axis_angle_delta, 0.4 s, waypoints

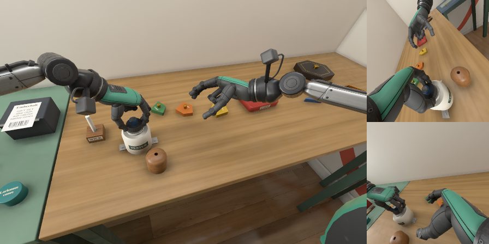R 475 -190 972, -2 82 -57, 100 1 -1, 78, tips 15 0 124, 24 93 126, 7 93 125, -10 40 66, -22 39 59. L 494 0 920, -1 -1 -100, -28 96 -1, 36, tips 15 -21 124, 23 -72 125, 6 -73 125, -9 -40 58, -21 -39 53. Base. Head -17 39. Camera 142 -25 1283, 65 -23 -73, -29 -96 4

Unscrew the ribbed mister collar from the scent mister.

right position: 0.0 0.0 0.0; thumb: 0.0 0.0 0.0; index: 0.0 -0.1 0.0; middle: -0.1 0.0 0.0; ring: 0.0 0.0 0.0; little: 0.0 -0.1 0.0
left position: -0.1 -0.2 0.1; rotation: 0.01 0.01 1.00 40.5; gripper: 2.1; thumb: 0.3 -2.8 -0.8; index: -0.2 1.3 -0.3; middle: 0.0 1.4 -0.4; ring: -0.1 -0.1 -0.1; little: 0.0 -0.2 -0.2
